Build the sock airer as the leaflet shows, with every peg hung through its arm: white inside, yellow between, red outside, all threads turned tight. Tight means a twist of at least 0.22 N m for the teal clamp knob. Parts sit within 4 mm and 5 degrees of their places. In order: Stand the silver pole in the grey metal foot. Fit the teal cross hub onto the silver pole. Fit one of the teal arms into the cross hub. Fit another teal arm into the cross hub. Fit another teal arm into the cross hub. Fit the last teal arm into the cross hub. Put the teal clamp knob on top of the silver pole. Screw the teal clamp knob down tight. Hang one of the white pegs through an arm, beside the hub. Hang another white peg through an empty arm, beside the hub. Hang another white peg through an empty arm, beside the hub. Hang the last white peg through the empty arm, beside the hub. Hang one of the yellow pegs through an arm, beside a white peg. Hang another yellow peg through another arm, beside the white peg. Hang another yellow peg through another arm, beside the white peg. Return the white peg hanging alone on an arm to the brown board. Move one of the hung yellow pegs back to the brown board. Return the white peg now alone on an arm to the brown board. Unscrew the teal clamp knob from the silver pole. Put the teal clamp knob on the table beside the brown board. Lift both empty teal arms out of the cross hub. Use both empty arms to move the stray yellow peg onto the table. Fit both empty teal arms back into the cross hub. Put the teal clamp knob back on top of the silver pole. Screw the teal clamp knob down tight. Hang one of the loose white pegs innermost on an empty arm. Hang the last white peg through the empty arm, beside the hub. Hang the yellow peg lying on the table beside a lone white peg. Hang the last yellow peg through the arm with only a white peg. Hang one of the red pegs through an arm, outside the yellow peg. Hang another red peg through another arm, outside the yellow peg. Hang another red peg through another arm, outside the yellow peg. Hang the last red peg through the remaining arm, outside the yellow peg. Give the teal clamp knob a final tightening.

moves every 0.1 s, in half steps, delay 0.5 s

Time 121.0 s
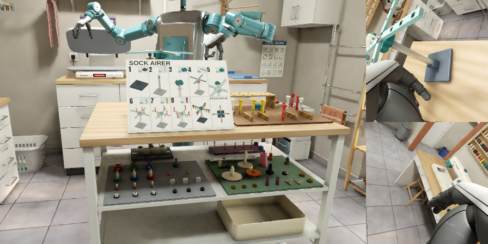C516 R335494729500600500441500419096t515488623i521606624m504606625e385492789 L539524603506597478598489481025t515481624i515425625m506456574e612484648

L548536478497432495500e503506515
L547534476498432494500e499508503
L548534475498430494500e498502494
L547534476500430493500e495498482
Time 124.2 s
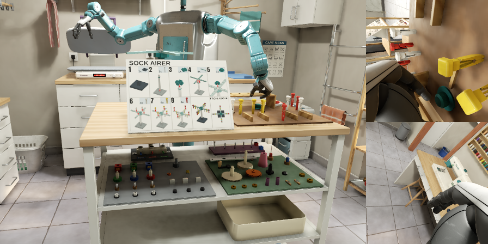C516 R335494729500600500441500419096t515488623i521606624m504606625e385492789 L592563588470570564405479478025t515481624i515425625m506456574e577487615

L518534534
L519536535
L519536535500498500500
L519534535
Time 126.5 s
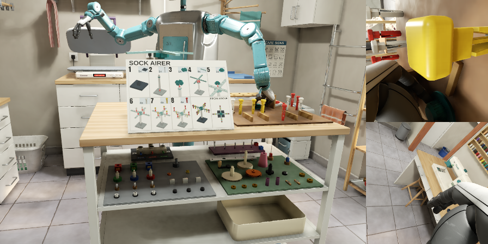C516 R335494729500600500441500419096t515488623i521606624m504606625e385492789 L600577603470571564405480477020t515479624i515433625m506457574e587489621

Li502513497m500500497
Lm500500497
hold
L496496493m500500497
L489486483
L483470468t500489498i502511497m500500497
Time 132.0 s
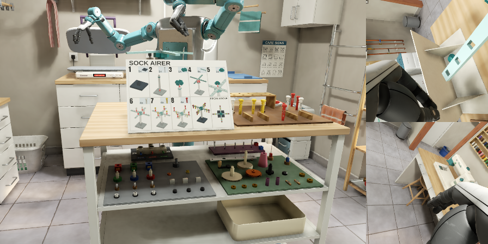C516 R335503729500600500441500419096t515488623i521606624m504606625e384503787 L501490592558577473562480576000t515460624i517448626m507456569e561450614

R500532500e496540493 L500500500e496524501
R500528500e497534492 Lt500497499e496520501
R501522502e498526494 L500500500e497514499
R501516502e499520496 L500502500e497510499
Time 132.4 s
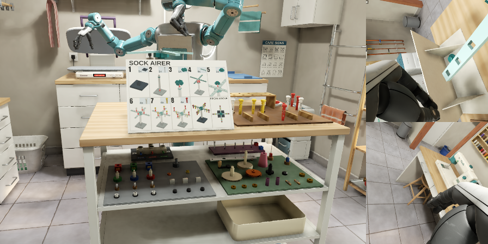C516 R334512729500600500441500419096t515488623i521606624m504606625e384514785 L501490592558577473562480576000t515460625i517449626m507456568e560455615

R501510502e498512497 Le497506499
R500504500
hold
hold
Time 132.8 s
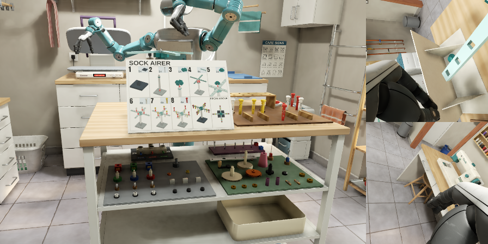C516 R334519729500600500441500419096t515488623i521606624m504606625e383522783 L501490592558577473562480576000t515461624i517450625m507456568e559460615

Li501501499
hold
Lt500497498
Lt501497499i500499500m500500501
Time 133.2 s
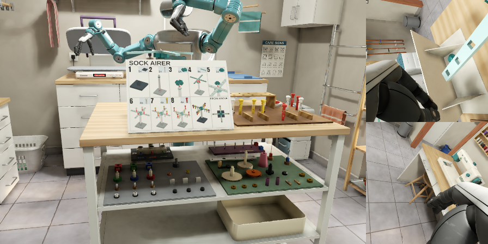C516 R335521729500600500441500419096t515488623i521606624m504606625e382525783 L501490592558577473562480576000t515461624i517450625m507456568e559462615

Lm500500502
Lt500495499i500499500m500500501
Lt500496498
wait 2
L503508491504492507500e508500502
L508520480507484514500t500501500i500493502m500500501e521500506
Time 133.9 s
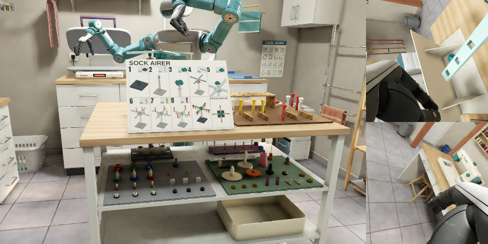C516 R335521729500600500441500419096t515488623i521606624m504606625e382525783 L501490592558577473562480576000t515462624i518451625m507456570e559462615

L517534467511472527500t499513501i498481503m500500503e534504508
L523546456514462536500t500522500i498474502m500500504e546524500
L525558447517456547500i498476501e555548492
L525572444515454555500i498482499e563564494
L524584446513454559500t500504500i499493498e571578498
L517592450510456561500e574584506
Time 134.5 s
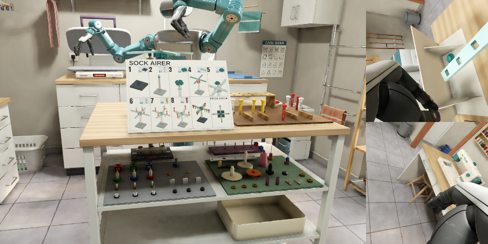C516 R335522729500600500441500419096t515488623i521606624m504606625e382525783 L502493590555581480557481580000t515463624i518449626m507456570e560462615

L508602454506462563500i500502498m500500501
L500612457503466565500t500499500i500501499
L492618460500468565500
L486620461496468565500
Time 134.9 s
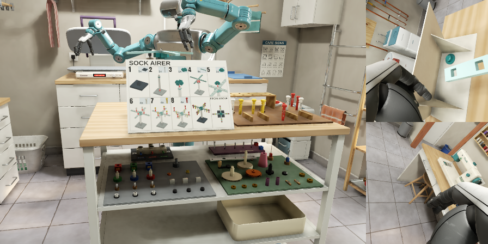C516 R335522729500600500441500419096t515488623i521606624m504606625e383525783 L506507580525597504534487593029t515483624i516422627m507456574e571470615

L482614462493466565500t501499500i500501500
L479602461492464563500
L476584461487462557500
L474572462486462551500t500499500e475536481
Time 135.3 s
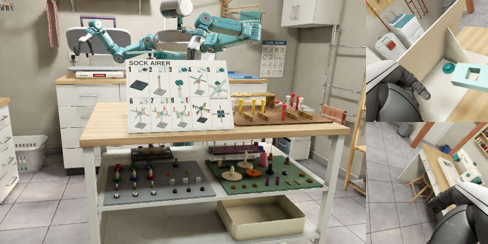C516 R335521729500600500441500419096t515488623i521606624m504606625e382525783 L506529570478597509512493599028t515484624i515423625m507456574e586488617

L466564453486454543500e446546462
L454562439484444537500e412564448
L443552430483440526500e389584449
L439544427487440516500e379598463
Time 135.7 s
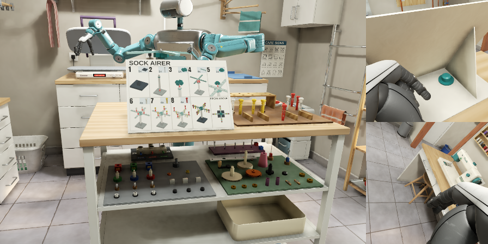C516 R335521729500600500441500419096t515488623i521606624m504606625e382525783 L501551561437577494488497599027t515483624i515424625m507456574e592499621

L446536437493446507500e380592479
L454528449497454502500e389576492
L466518463499466498500e412552501
L476512475501478497500e436534502
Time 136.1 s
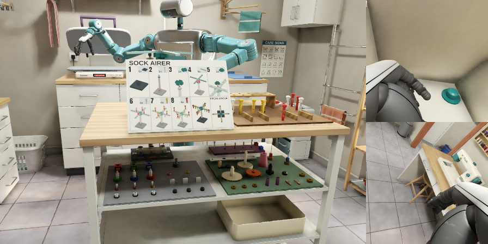C516 R335521729500600500441500419096t515488623i521606624m504606625e382525783 L493564548425555462455499589027t515482624i515424625m507456574e582508614

L486506486502488499500e463518503
hold
hold
hold
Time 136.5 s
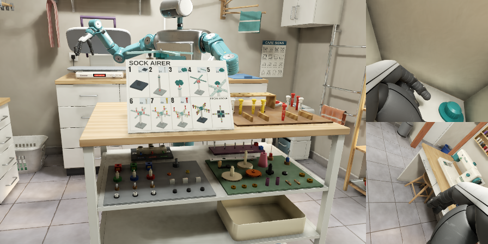C516 R335521729500600500441500419096t515488623i521606624m504606625e382525783 L484570535441549436427500568026t515482624i515424625m507456574e559526609

hold
L494504487
L488510472498500501500e473520506
L484516458e460532512
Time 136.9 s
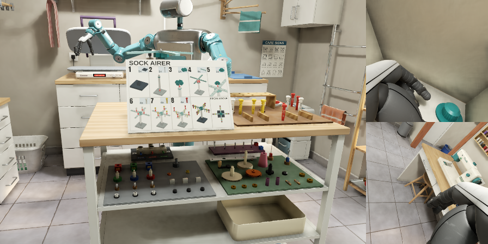C516 R335521729500600500441500419096t515488623i521606624m504606625e382525783 L482572532446550432422500562026t515482624i515424625m507456574e550530609

L482522452e450532515
L482522452e441524513
L484524458e438518512
L486520468497498499500e447510511
L491516479e462506508
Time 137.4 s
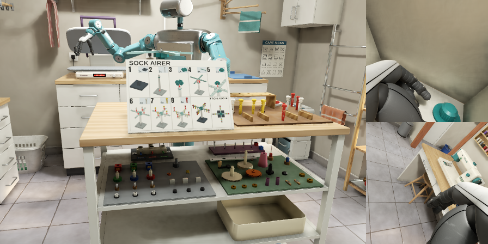C516 R335521729500600500441500419096t515488623i521606624m504606625e383525783 L480572529446550432422500562026t515482624i515424625m507456574e547532610

L496508491500500500500e480504506
Le495500503
L501500502500500500500
L500500500t500498500i500502500
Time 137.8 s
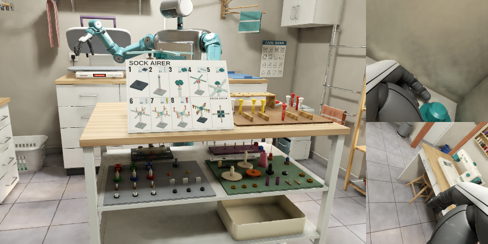C516 R335521729500600500441500419096t515488623i521606624m504606625e383525783 L477577519446550432422500562026t515482624i515424625m507456574e536537612

Lt500496500i500504500
Li500504500
Lt500496500i500505500
Lt500497500i500504500
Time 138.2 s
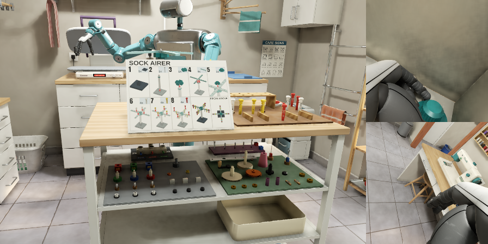C516 R335521729500600500441500419096t515488623i521606624m504606625e382525783 L475579517446550432421500562026t515482624i515424625m507456574e531538614

Lt500497500i500504500
Lt500497500i500505500
Lt500497500
Lt500498500
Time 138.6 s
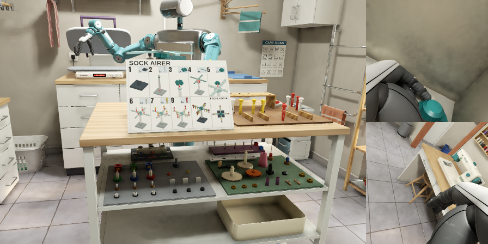C516 R335522729500600500441500419096t515488623i521606624m504606625e383525783 L475579517446550432421500562022t515479624i515428625m507456574e531538614

Lt500491498i501509497m500500498
Lt501484496i502515495m500500497
Lt501482495i502516495m500500497
Lt501481495i502516495m500500497
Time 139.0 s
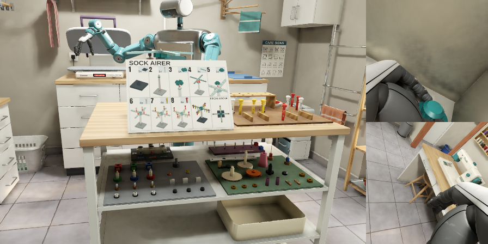C516 R335522729500600500441500419096t515488623i521606624m504606625e383525783 L475579517446549432421500562017t516476624i515432626m507456574e531538614

Lm500500497
Lm500500497
Lm500500497
hold
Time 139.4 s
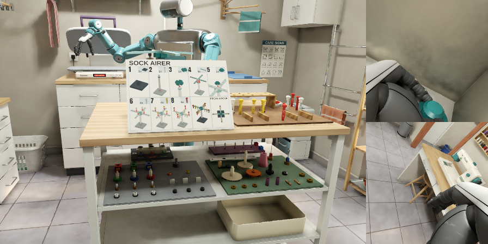C516 R335522729500600500441500419096t515488623i521606624m504606625e383525783 L475579517446549432421500562015t516475624i515434625m507456572e531538614

Lm500500497
L503496508
L508486519m500500497e533514502
L516476535e554518505
L523470549e570514504
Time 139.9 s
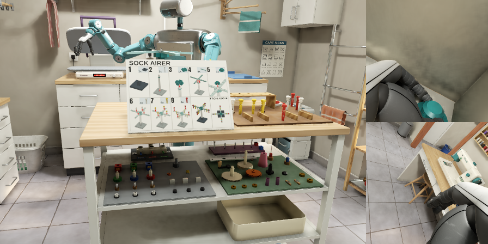C516 R335521729500600500441500419096t515488623i521606624m504606625e383525783 L475579517446549432421500562015t515475624i515434625m507456568e531538614

L530466559500506500500m500499498
L535466566500518500500
L542462566499536498500
L547458567501556497500
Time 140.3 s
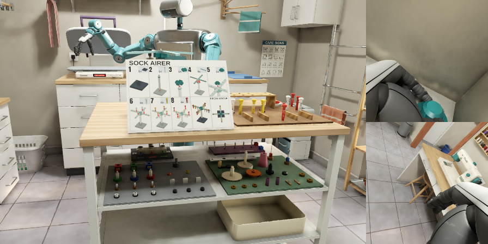C516 R335522729500600500441500419096t515488623i521606624m504606625e382525783 L476577520446550432421500562015t515475624i515434625m507456565e534539614

L551448572501566497500e655414516
L551438579502568496500e644388524
L548430583504564495500
L545422585503558493500
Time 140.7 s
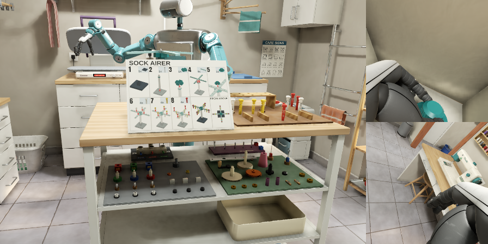C516 R335522729500600500441500419096t515488623i521606624m504606625e382525783 L483570532441550436427501568015t515475624i515434625m507455563e552541615

L540418584504548492500
L535412580506538494500
L532408580506530494500
L529406579504526492500
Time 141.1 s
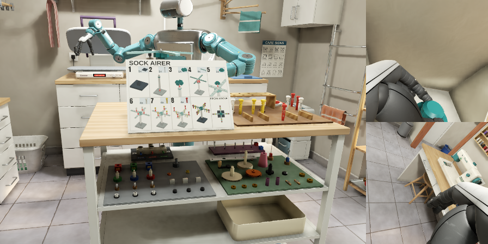C516 R335521729500600500441500419096t515488623i521606624m504606625e382525783 L492559549421552468464502593015t515475624i515434625m507455563e582525618

L525406580504524492500
L516408578504526492500e524414561
L507410575504528495500e518434555
L494410574503530498500e513464542
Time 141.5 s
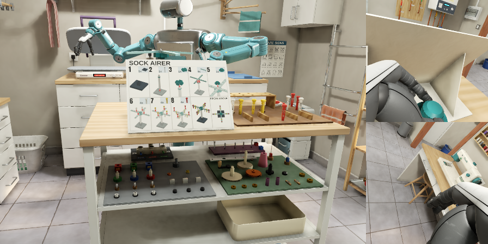C516 R335522729500600500441500419096t515488623i521606624m504606625e382525783 L500541567418557495494500600015t515475624i515434625m507455563e599503627

L476410572501536502500
L455412569502542506500
L435418561502546511500
L417430553503548512500
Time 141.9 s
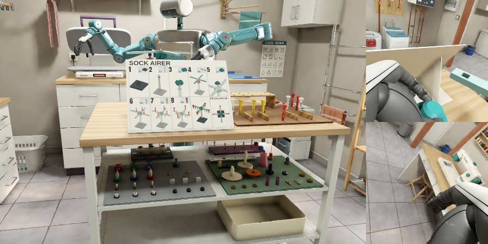C516 R335522729500600500441500419096t515488623i521606624m504606625e382525783 L505522584422562511511498599015t515475624i515434625m507455563e606485640

L409446547504546514500
L407468541504538514500e399608392
L412490535505528511500
L431512530506516508500
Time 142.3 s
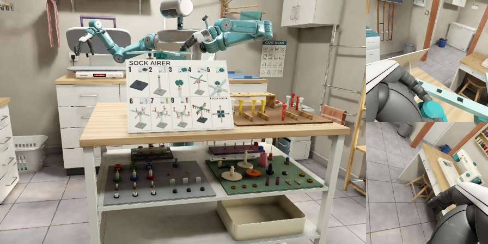C516 R335521729500600500441500419096t515488623i521606624m504606625e383525783 L498504600427560531537497593015t515475624i515434625m507455563e608483643

L453528520
L473528511502498503500
L486520504
hold
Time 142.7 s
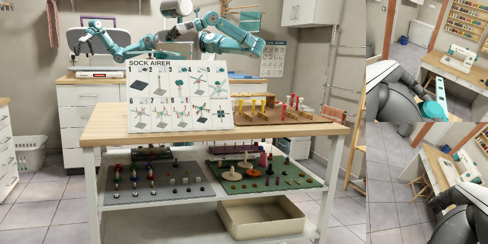C516 R335522729500600500441500419096t515488623i521606624m504606625e382525783 L480495610434553554563499578015t515475624i515434625m507455563e592505621

hold
hold
L500502500
hold
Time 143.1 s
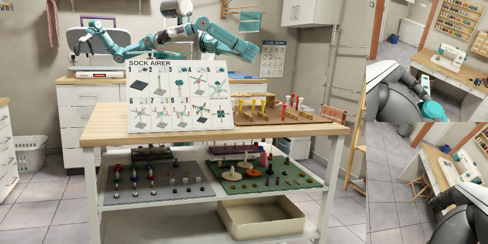C516 R335521729500600500441500419096t515488623i521606624m504606625e382525783 L471499614435550557566499575015t515475624i515434625m507455563e582511614

L501506502498498501500
L505512504
L506514506
L502514503
L500512500
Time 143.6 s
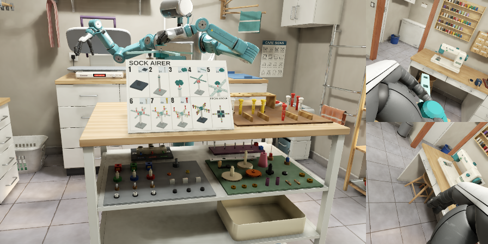C516 R335521729500600500441500419096t515488623i521606624m504606625e382525783 L471500614435550557566499575015t515475624i515434625m507455563e582512615

L500510500
L500506500
hold
hold
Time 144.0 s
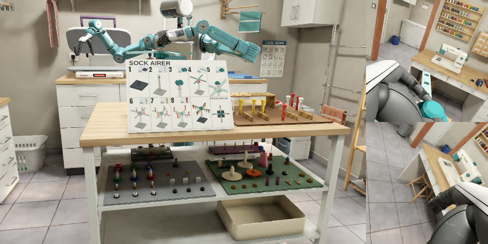C516 R335521729500600500441500419096t515488623i521606624m504606625e382525783 L471503615434550556565500576015t515475624i515434625m507455563e584511616

L500502500
L500506500
hold
hold
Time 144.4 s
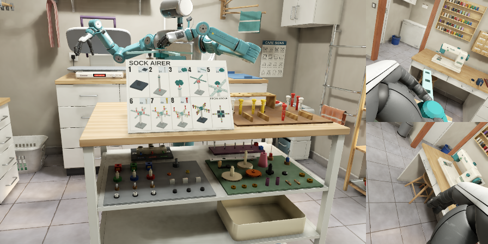C516 R335522729500600500441500419096t515488623i521606624m504606625e382525783 L471504615434550556565500576015t515475624i515434625m507455563e585512617

hold
Lt500491498i501508498
Lt501500500i500501500
Lt500501500i500499500
Lt500502500i500499500
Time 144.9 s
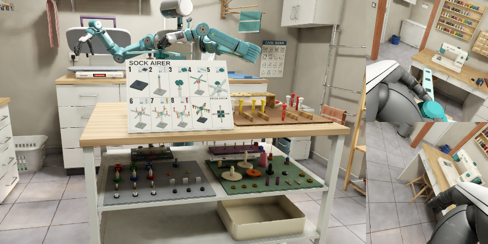C516 R335522729500600500441500419096t515488623i521606624m504606625e382525783 L471505615434550556565500576015t515475624i515434625m507455563e585512617

Lt500502500i500498500
Lt500502500i500497500
Lt500505500i500493500m500501504
Lt500504500m500501506
hold
Lm499500506
Lm499500506
hold
Lm500500503
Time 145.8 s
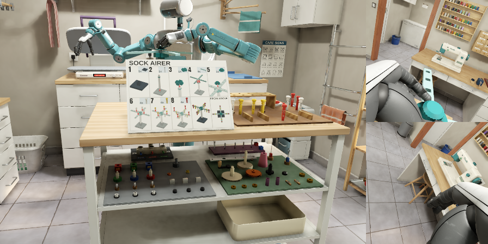C516 R335522729500600500441500419096t515488623i521606624m504606625e382525783 L471505615434550556565500576023t515480624i515427625m507456564e585512617

hold
hold
L500484500t500501500i500499500
L501466502498498501500
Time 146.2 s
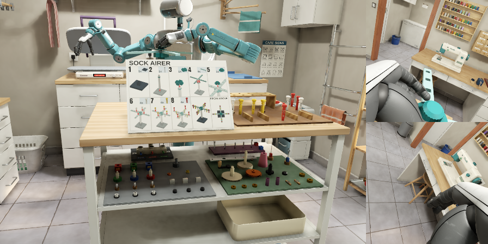C516 R335522729500600500441500419096t515488623i521606624m504606625e382525783 L471505615434550556565500576026t515482624i515425625m506457572e585512617

L499444503495490496500
L499432506492480488500
L498444508488466479500
L498466508484452472500
L498484508483446468500
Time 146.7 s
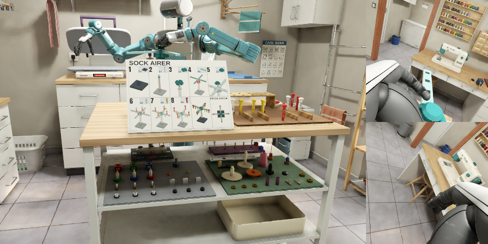C516 R335521729500600500441500419096t515488623i521606624m504606625e382525783 L471503615434550556565501576027t515482624i515424625m506457574e585512616

L497494507487444466500
L496502508493444464500e396420474
L496508508496444462500e404398490
L494510506498444461500e411388507
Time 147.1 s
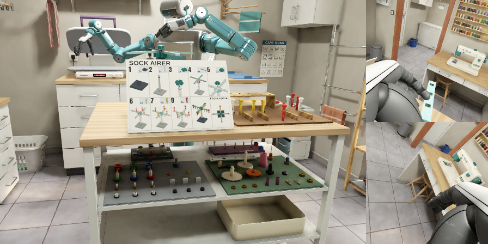C516 R335521729500600500441500419096t515488623i521606624m504606625e382525783 L471492616431560540550500587028t515483624i515424625m506456574e578507612

L494510506500446461500e423380525
L493510504505446461500e438372544
L494510502509444463500e444376557
L496510501513444465500e443396562
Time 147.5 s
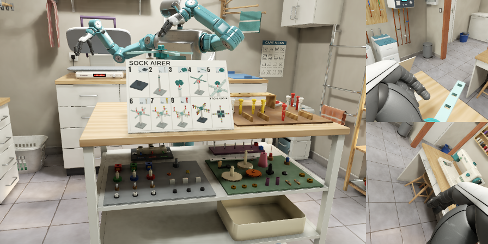C516 R335521729500600500441500419096t515488623i521606624m504606625e383525783 L471492616439579508512499599028t515483624i515424625m506456574e559494604

L494508499515446468500e440418562
L496508498517452472500e443440555
L496508498518458476500e449458546
L497508499515466483500e457472536
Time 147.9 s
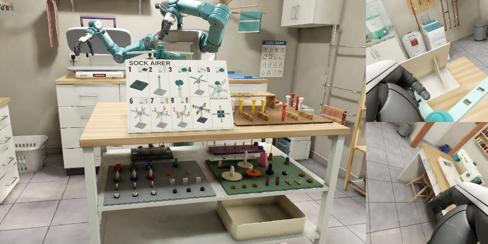C516 R335522729500600500441500419096t515488623i521606624m504606625e382525783 L471495616464593490472500596028t515483624i515424625m506456574e543469609

L496506498513472487500e467482529
L499506498509480492500
L499504498506488494500e486494512
hold
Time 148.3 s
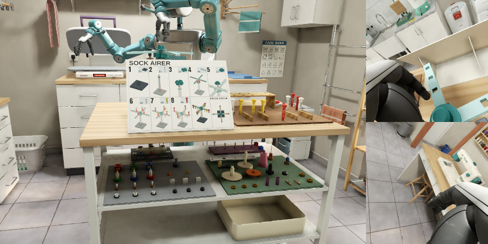C516 R335521729500600500441500419096t515488623i521606624m504606625e382525783 L471497616490599492438500579028t515483624i515424625m506456574e531451621

hold
hold
hold
R500498500 L500502500
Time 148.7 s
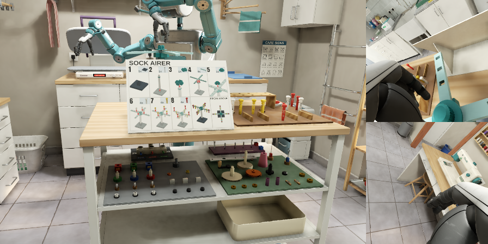C516 R335522729500600500441500419096t515488623i521606624m504606625e382525783 L470498616499600499425500566028t515483624i515424625m506456574e523447627

R500494500
R500490500e501490502 Le500494500
R500486500e503486501 Le500488500
R501482502e503480501 Le499486498
R501478502e502476503 L500502500e498486497
R500474500e502470503 Le497482499
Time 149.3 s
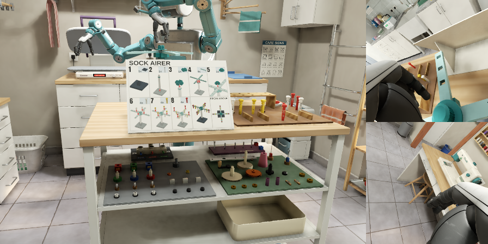C516 R335521729500600500441500419096t515488623i521606624m504606625e382525783 L470498616500600500424500565028t515483624i515424625m506456574e523447628

R500468500e502466503 Le497478499
R500464500e502462503 Le496476498
R500462500e503458505 L500502500e495476496
R500460500e503456505 Le495476496
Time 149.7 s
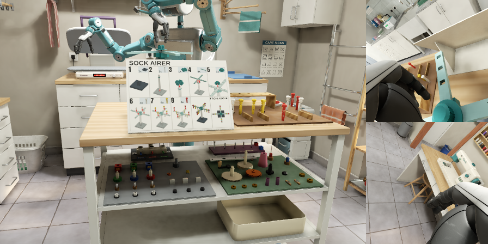C516 R335518729500600500441500419096t515488623i521606624m504606625e383522783 L471498616500600500424500565028t515483624i515424625m506456574e522445628

R500458500e503456505 Le495474496
R500456500e502454503 Le495474496
R500454500e502452503 Le493474497
R500454500e501452504 Le493474497
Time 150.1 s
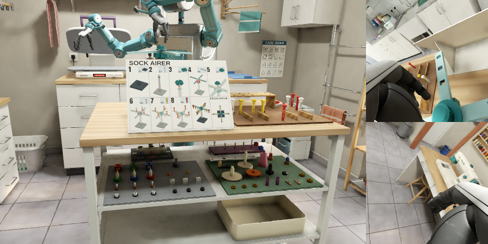C516 R335512729500600500441500419096t515488623i521606624m504606625e383515783 L470498616500600500424500565028t515483624i515424625m506456574e522440628

R500456500e501452504 Le493474497
R500456500e501452504 Le493476497
R499456498e501452504 Le493476497
R499456498e502454503 Le493478497
